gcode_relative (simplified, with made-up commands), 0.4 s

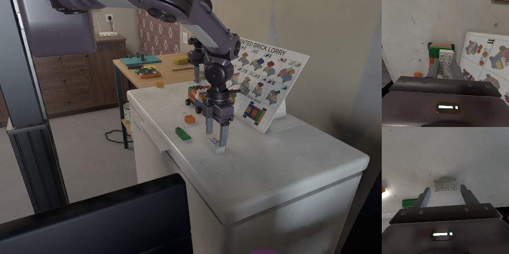R 420 -350 46, 0 1 -100, -2 -100 -1, 76. L 554 -2 114, -1 0 -100, 100 -2 -1, 30. Base. Camera 6 -997 475, 40 79 -46, 89 -45 0

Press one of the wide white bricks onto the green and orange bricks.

T1 G91 G1 X-0.4 Y0.3 Z0.3
T2 G91 G1 X0.4 Y-0.2 Z-8.8 A0.0 B0.0 C0.0 S19.3
